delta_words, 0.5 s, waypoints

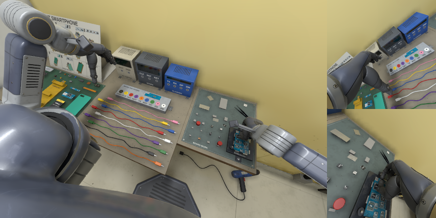R 352 551 244, 2 100 3, 46 -4 88, 0, tips 18 36 106, 19 54 108, 7 44 65, -10 42 58, -22 41 52. L -229 335 407, 0 100 0, -37 0 -93, 96, tips 15 12 123, 21 -106 124, 4 -106 125, -13 -107 122, -28 -104 102. Base. Camera 571, 0 83 56, 100 0 0

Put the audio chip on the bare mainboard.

R up 1 open 5t500496501i499506500m500500502r500500501l500500500 L away 1 B500500500
